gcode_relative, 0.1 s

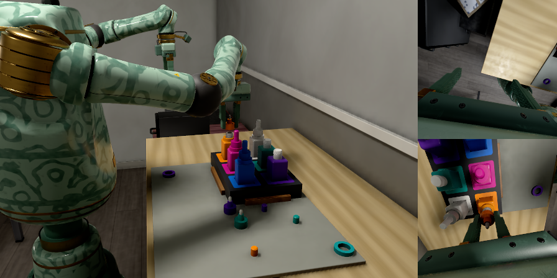R 490 70 155, -1 0 -100, -100 -1 1, 29. L 367 458 254, 1 0 -100, 0 -100 0, 110. Base. Camera 196 -868 449, 22 92 -33, 97 -24 -2

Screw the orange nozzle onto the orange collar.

T1 G91 G1 X0.3 Y0.4 Z-3.5 A-0.1 B-0.6 C0.1 S14.4
